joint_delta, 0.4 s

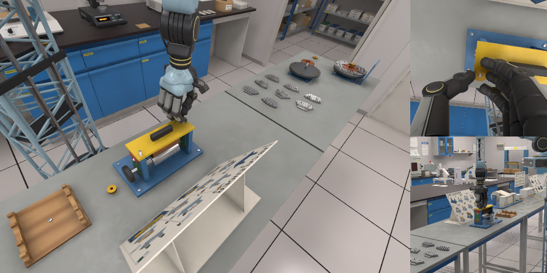R joints 4 57 -1 123 87 2 27, 545 -42 182, 0 1 -100, -48 -88 -1, 20, tips 0 -19 175, 30 12 176, 0 24 179, -30 14 176. Torso joints 884. Camera 700 -562 626, -8 70 -71, 97 20 9

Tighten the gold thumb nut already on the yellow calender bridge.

R507502509498703491759485t500506498i500501500m500487496r500500500
